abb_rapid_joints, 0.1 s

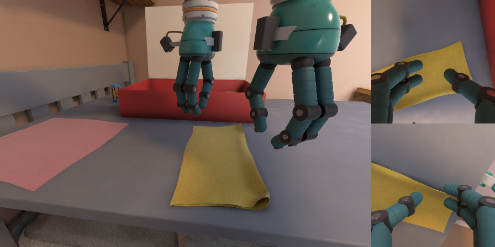R joints 124 56 -96 118 -80 71 61, 416 -80 877, -1 0 -100, -92 -40 1, 30, tips 0 -24 146, 12 23 147, -12 23 147. L joints 116 43 -85 89 -82 82 46, 522 34 879, 0 0 -100, 91 -41 0, 30, tips 0 24 145, 12 -23 147, -12 -23 146. Torso joints 405. Base. Head 8 22. Camera 191 13 970, 92 13 -37, 14 -99 0
T_ROB_R: MoveAbsJ [124.2,55.9,-95.7,117.8,-79.9,71.5,61.2], vmax, fine, tool0;
T_ROB_R: g_MoveTo 29.6;
T_ROB_R: Set_thumb [0.0,-23.7,145.7];
T_ROB_R: Set_index [11.5,22.8,146.6];
T_ROB_R: Set_middle [-11.5,23.1,146.7];
T_ROB_L: MoveAbsJ [116.2,42.8,-84.8,88.6,-81.6,81.8,45.9], vmax, fine, tool0;
T_ROB_L: g_MoveTo 29.9;
T_ROB_L: Set_thumb [0.0,24.2,145.1];
T_ROB_L: Set_index [11.5,-22.6,146.5];
T_ROB_L: Set_middle [-11.5,-22.8,146.4];
Set_torso [404.9];
Set_base [0.0,0.0,0.0];
Set_head [7.9,22.0];

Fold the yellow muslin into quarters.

T_ROB_R: MoveAbsJ [124.0,54.8,-95.9,115.4,-79.6,71.4,67.3], vmax, fine, tool0;
T_ROB_R: Set_thumb [0.0,-23.8,145.6];
T_ROB_R: Set_index [11.5,22.4,146.6];
T_ROB_R: Set_middle [-11.5,23.2,146.6];
T_ROB_L: MoveAbsJ [116.1,44.8,-85.1,92.9,-81.8,81.1,55.8], vmax, fine, tool0;
T_ROB_L: Set_thumb [0.0,24.4,145.1];
T_ROB_L: Set_index [11.5,-22.7,146.5];
T_ROB_L: Set_middle [-11.5,-23.0,146.4];
